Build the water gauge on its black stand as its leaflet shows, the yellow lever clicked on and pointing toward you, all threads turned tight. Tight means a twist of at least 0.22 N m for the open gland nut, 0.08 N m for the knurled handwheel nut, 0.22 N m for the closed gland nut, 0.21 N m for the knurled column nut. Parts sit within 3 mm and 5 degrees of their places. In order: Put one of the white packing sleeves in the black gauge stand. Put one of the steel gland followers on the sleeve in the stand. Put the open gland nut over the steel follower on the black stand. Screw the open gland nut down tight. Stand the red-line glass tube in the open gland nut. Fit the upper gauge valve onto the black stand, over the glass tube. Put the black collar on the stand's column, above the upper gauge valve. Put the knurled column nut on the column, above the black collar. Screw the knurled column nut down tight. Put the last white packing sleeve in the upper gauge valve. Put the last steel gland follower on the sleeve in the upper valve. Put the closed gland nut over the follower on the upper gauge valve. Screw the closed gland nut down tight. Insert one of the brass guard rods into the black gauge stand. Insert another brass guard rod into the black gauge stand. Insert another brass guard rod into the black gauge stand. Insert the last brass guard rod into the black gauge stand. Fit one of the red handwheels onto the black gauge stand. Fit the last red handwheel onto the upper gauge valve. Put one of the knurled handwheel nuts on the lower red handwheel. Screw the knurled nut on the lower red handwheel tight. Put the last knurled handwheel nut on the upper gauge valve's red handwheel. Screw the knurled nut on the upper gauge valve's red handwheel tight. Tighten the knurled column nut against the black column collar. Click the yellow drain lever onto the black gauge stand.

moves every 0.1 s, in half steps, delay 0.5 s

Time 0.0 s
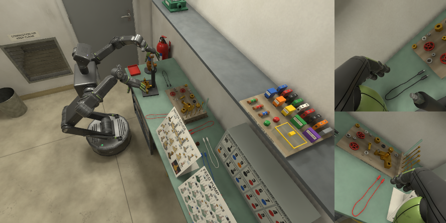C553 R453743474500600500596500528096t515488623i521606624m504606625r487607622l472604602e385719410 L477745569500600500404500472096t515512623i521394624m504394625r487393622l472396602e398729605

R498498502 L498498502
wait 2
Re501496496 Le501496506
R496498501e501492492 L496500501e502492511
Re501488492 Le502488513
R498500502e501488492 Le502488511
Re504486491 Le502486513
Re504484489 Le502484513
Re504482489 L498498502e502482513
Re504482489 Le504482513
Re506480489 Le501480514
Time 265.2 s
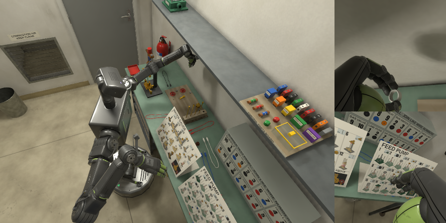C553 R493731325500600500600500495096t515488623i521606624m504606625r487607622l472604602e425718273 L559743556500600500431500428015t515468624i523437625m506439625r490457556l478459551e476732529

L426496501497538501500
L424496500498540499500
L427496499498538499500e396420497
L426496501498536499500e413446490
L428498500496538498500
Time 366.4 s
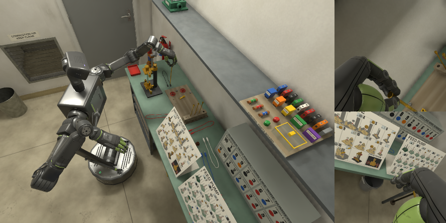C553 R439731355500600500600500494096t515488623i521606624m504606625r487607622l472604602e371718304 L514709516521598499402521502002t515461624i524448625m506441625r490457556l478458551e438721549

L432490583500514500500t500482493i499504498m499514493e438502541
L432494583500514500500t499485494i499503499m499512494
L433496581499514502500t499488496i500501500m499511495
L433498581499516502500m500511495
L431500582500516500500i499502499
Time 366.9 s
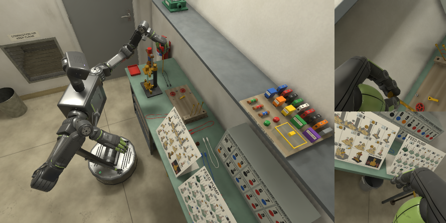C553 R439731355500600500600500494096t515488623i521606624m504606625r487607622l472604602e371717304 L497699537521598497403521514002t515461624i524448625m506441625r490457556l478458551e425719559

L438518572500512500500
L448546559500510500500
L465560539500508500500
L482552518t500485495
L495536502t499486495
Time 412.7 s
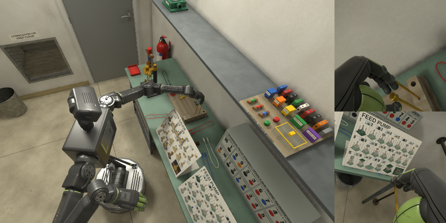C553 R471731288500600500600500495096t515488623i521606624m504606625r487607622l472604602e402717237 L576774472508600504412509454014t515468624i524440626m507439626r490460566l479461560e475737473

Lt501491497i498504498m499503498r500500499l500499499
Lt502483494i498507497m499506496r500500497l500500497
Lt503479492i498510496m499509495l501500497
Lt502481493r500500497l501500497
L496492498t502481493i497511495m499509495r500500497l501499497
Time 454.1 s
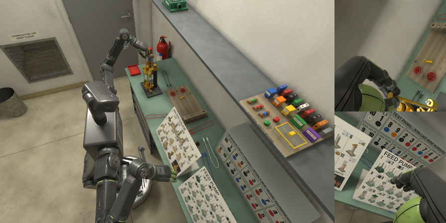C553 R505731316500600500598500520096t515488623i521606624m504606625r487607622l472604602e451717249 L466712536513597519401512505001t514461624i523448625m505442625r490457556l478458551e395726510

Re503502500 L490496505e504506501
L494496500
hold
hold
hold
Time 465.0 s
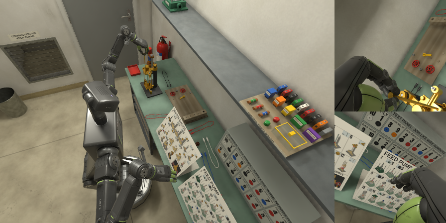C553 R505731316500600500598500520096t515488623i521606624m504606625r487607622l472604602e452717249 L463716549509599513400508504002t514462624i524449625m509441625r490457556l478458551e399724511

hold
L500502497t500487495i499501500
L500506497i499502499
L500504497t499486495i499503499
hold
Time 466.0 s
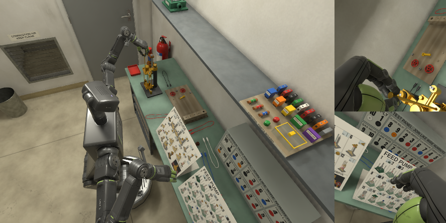C553 R505731316500600500598500520096t515488623i521606624m504606625r487607622l472604602e452717249 L463717548509599513400508504002t515462624i524446625m505443625r490457556l478458551e398725511

L504514498500500503500
L503522497500502503500
L500530497500506500500t500487495i500499500m498512494
L498538499501510498500
L498544499500514500500e484518494
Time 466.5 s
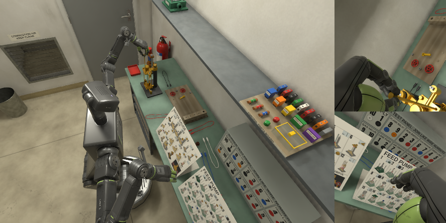C553 R505731316500600500598500520096t515488623i521606624m504606625r487607622l472604602e452717249 L463718548509599513400508504002t514462624i523448625m507442625r490457556l478458551e397725511

L500548497500518500500t501487496m498514493e484516494
L498550499498518499500e482516493
L498548499498518499500e484512494
L498548499500518500500i499502500e488512495
L501542498501514498500
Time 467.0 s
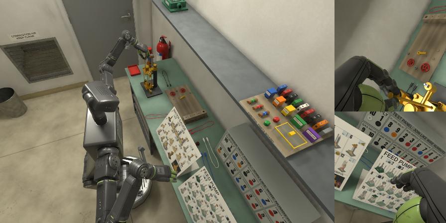C553 R505731316500600500598500520096t515488623i521606624m504606625r487607622l472604602e451717249 L464728548508599513401507511003t514462624i524447625m507441625r490457556l478458551e393728510

L501534498501512498500t498487495i499504499m501512494
L500526497500508500500
L500518497500506500500
L498510499
hold
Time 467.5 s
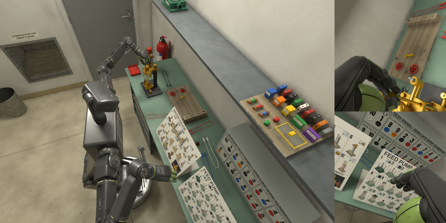C553 R505731316500600500598500520096t515488623i521606624m504606625r487607622l472604602e452717249 L464742548511599511404507527002t516462624i524446626m505443625r490457556l478458551e389732509

Lt498485494
Lt498484494m499513493
Li499504498
L501500498
L501506498m500514493
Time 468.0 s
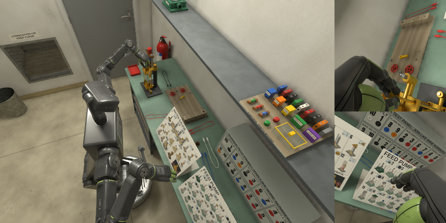C553 R505731316500600500598500520096t515488623i521606624m504606625r487607622l472604602e452717249 L463747549511599511405507532002t515462624i524446625m506443625r490457556l478458551e388732508

L500514497498500499500t499483494
L498520499t499483493
L500526500498500499500t499482493m498513493
L501528498t499481493
L498528499500500497500
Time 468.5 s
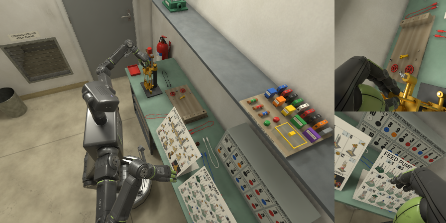C553 R505731316500600500598500520096t515488623i521606624m504606625r487607622l472604602e452717249 L464747549511599511405507532002t515462624i524447625m506443625r490457556l478458551e388732508

L498526499498500496500i499504499m500515493
L500522497
L501516498
L500508500t498483493i498506498m501515492
hold
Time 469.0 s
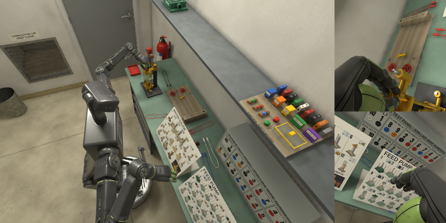C553 R505731316500600500598500520096t515488623i521606624m504606625r487607622l472604602e452717249 L463755549513599509406509532001t515461624i524447625m504442625r490457556l478458551e385734507

hold
Lm500514493
hold
L500500497503500500500
L500500497506500500500i499503499
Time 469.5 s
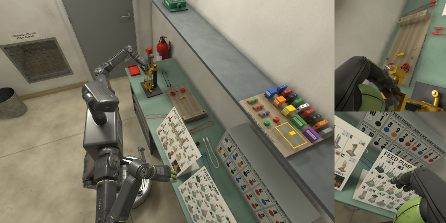C553 R505731316500600500598500520096t515488623i521606624m504606625r487607622l472604602e452717249 L463759549514599508406511532001t515461624i524447625m506443626r490457556l478458551e384735506

Lt500485494i500500499m497514493
L500498497503500500500t501488496i500498501m497513494
L501498498503500500500
Lt501488496i500499500m500514492
Li500502499
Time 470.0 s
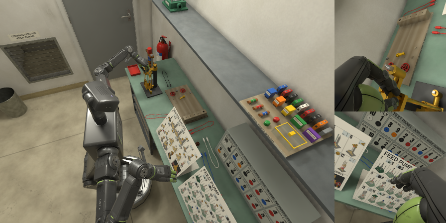C553 R505731316500600500598500520096t515488623i521606624m504606625r487607622l472604602e452717249 L463759549514598510406510532001t512462624i523449624m508441626r490457556l478458551e383735506

hold
Lt500486495
Li499501500
Lt500485494m498514493
L501502498
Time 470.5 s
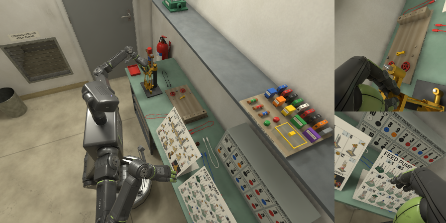C553 R505731316500600500598500520096t515488623i521606624m504606625r487607622l472604602e452717249 L463759549514598512406510532002t514462624i524447625m507442625r490457556l478458551e383735506

L504506498t500484494i499502499
L504508498t500484494i499503498m500515492
L503508500t500482493i499505498
Li499504498
Li499504499
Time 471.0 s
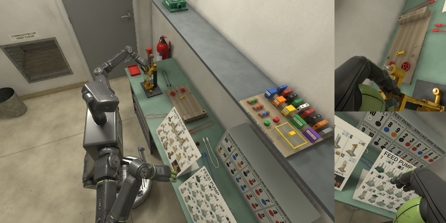C553 R505731316500600500598500520096t515488623i521606624m504606625r487607622l472604602e452717249 L463760549514598512406510532002t515462624i524447625m505442625r490457556l478458551e383735506

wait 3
L502504501
L502500501
L503496500
L503494500
L503492500
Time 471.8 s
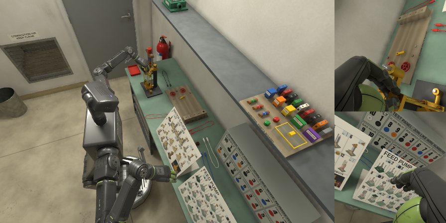C553 R505731315500600500598500520096t515488623i521606624m504606625r487607622l472604602e452717249 L463760549514598512406510532001t515462624i524447625m505443625r490457556l478458551e382735506

L503492500
L503494500500500500500
hold
hold
hold
L501496498500500497500
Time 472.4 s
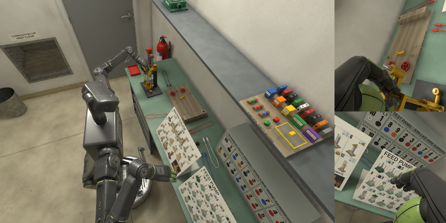C553 R505731316500600500598500520096t515488623i521606624m504606625r487607622l472604602e452717249 L463760549514598512406509532002t515462624i524447625m506443625r490457556l478458551e383735506

L501496498501500496500
L501496498502500494500
hold
L500496500501500496500
hold
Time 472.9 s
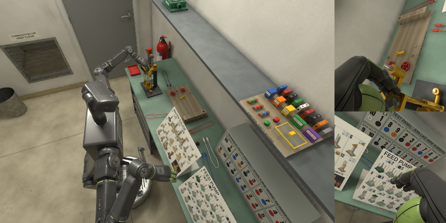C553 R505731316500600500598500520096t515488623i521606624m504606625r487607622l472604602e452717249 L463759549514598511406510532002t515462624i524447625m506443625r490457556l478458551e383735506

L501498498
Li498505498
hold
hold
hold
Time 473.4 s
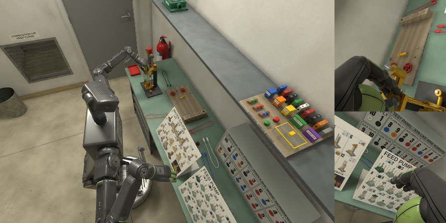C553 R505731316500600500598500520096t515488623i521606624m504606625r487607622l472604602e452717249 L463759549518598512406513532002t515462624i524447625m506443625r490457556l478458551e381736505

L503498500498500499500
L502500501
L500502500498500499500
L501502498498498499500
L503502500498498499500
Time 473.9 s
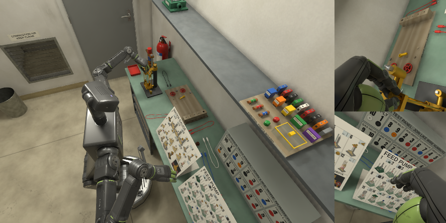C553 R505731316500600500598500520096t515488623i521606624m504606625r487607622l472604602e452717249 L463759549518598512406513532002t515462624i523447625m506443625r490457556l478458551e381736505

hold
hold
hold
L501500498
L501502498
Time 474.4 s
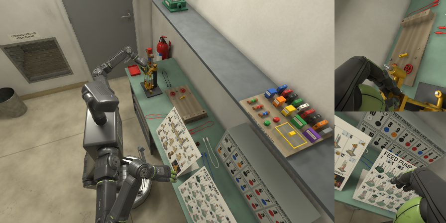C553 R505731316500600500598500520096t515488623i521606624m504606625r487607622l472604602e452717249 L463760549519598511406515531002t515462624i523447625m506443625r490457556l478458551e381736505

L503504500
L503504500
L501504498503500500500
L501504498
Lt499482494
hold
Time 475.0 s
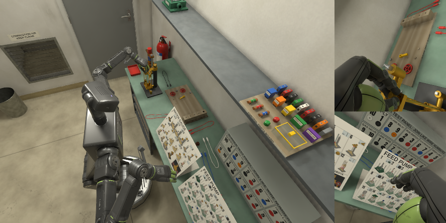C553 R505731316500600500598500520096t515488623i521606624m504606625r487607622l472604602e452717249 L463760549519598511406515531002t515462624i523447625m506443625r490457556l478458551e381736505

hold
L503502500
L503504500
hold
hold
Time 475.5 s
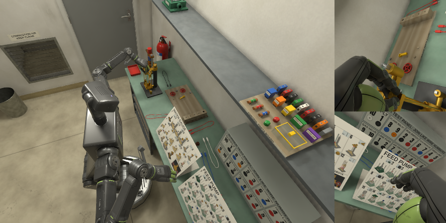C553 R505731315500600500598500520096t515488623i521606624m504606625r487607622l472604602e452717249 L463761549519598512406514531002t515462624i523447625m506443625r490457556l478458551e381737504

L503502500t499491497i499503499m500508496
Lt501500500i501500500m500501500
Lt500502500i500498500m500498500
Lt500504500i500495500m500496500
Lt500506500i500492500m500495499r500501502l500501501
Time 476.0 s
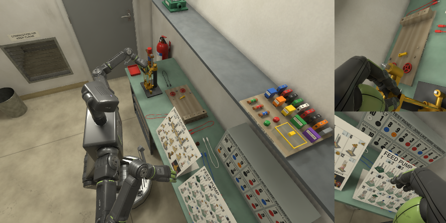C553 R505731315500600500598500520096t515488623i521606624m504606625r487607622l472604602e452717249 L463762549519598512406514531002t514462624i523447625m506443625r490457556l478458551e380737504

Lt500506500i500491500m500495499r500503503l500500503
L500502500t500506500i500494500m501495500r500502506l500501504
Li500498501m501495501r500501504
L500496500i500501500m501495501r500500503l501502505
L501490498t501499500i500501500r500500502l501502503
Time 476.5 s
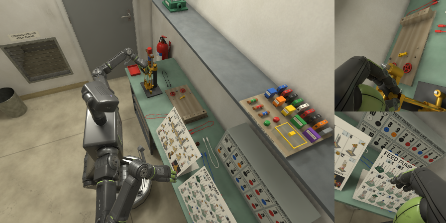C553 R505731315500600500598500520096t515488623i521606624m504606625r487607622l472604602e452717249 L463762549519597512406514531009t515465624i524443625m506439625r490457556l478458551e380737504

L503482497t501498500m501497501r500500502l501501503e507502504
L501474498m500503501r500500502e507500504
L501472498m500505500r500500502l500500502e507498504
L500478497t500499500r500500502l500500501
L501486498r500500502
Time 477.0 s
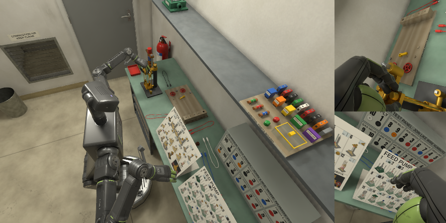C553 R505731316500600500598500520096t515488623i521606624m504606625r487607622l472604602e452717249 L463761549519597512406515531020t515471624i524438625m507434625r490460562l479461558e380737504

L501494498
hold
hold
L504476495500496500500t500506500i500494500m500494500
L512456492499488502500t500518500i500482500m500482500
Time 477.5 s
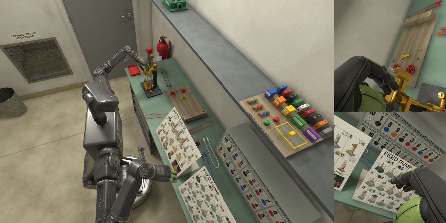C553 R505731316500600500598500520096t515488623i521606624m504606625r487607622l472604602e452717249 L463756549519597512406515531015t515468624i524438625m507438625r490460565l479461560e382736505

L525446487499480502500t500525500i500476500m500476500
L534448482499472504500i500481500
L537460482499468504500
L538474480497466503500
L537484482497466503500
L537492482497466503500
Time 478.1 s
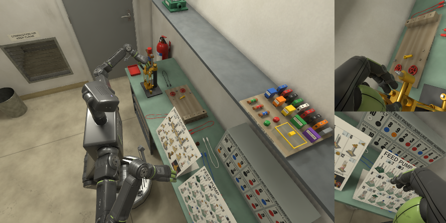C553 R505731316500600500598500520096t515488623i521606624m504606625r487607622l472604602e452717249 L465750548518598512404514525036t515478625i524427625m507427625r490460566l479461560e384735506

L537494482496466502500
L537496482497466500500
L536498481499466502500
L536498481496466502500
L537498482496466502500
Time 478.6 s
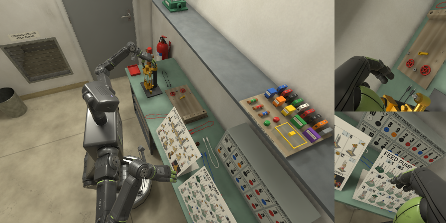C553 R505731316500600500598500520096t515488623i521606624m504606625r487607622l472604602e452717249 L475742543510598514401511495066t515494624i524413625m507413625r490460566l479461560e387731508

L536498483496468502500
L529498485497474500500
L518498489497482500500
L508498494
L501498498500498500500
